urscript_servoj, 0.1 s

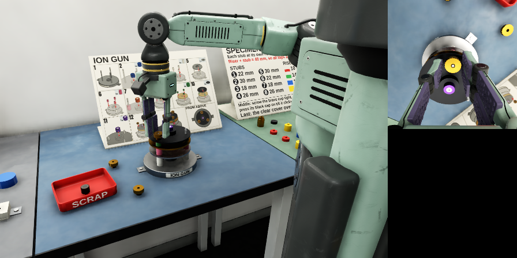R joints 38 109 -79 110 112 -93 121, 640 158 125, 0 0 -100, 72 69 0, 30. Torso joints 596. Base. Camera -15 299 418, 86 -31 -40, -34 -94 1
servoj([0.6597, 1.8980, -1.3785, 1.9241, 1.9466, -1.6277, 2.1098])
rq_move(191)
set_torso([0.596])
set_base([0.000, 0.000, 0.0000])

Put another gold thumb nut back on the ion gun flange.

servoj([0.6593, 1.9028, -1.3706, 1.9187, 1.9533, -1.6348, 2.1076])
set_base([0.000, 0.000, 0.0001])
